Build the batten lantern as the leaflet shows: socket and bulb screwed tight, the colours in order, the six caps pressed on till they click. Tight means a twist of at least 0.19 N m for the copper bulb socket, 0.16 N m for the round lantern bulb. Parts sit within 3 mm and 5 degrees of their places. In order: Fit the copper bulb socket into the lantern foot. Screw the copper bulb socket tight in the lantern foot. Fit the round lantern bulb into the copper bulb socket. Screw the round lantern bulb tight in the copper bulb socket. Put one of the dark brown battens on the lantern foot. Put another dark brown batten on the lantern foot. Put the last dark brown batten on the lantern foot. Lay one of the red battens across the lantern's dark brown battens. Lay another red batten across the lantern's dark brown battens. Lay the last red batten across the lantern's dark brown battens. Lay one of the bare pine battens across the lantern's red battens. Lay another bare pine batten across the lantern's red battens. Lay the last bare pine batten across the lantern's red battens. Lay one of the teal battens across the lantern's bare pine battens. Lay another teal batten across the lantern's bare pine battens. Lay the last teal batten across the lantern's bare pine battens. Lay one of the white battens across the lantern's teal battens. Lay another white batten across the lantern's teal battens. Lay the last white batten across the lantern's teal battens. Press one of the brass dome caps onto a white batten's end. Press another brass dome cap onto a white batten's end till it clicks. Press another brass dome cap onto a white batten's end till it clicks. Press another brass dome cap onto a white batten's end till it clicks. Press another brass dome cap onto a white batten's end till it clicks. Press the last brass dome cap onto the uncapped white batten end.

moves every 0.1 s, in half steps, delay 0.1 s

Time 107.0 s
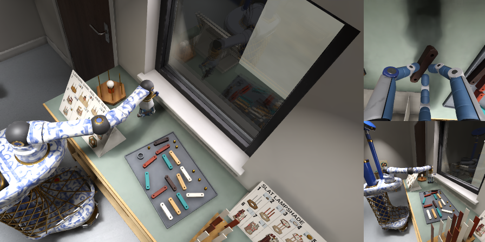C557 R496838468500600500534500406019t500480646i513510645m487510645e445777405

B499447500
B499445499
B499445499
B499445499
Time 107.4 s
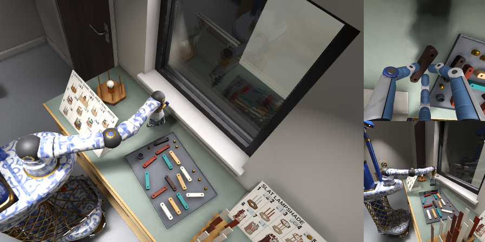C557 R512838451500600500533500406019t500480646i513510645m487510645e461777388

B499447499
B499449499
B499453499
B499458499
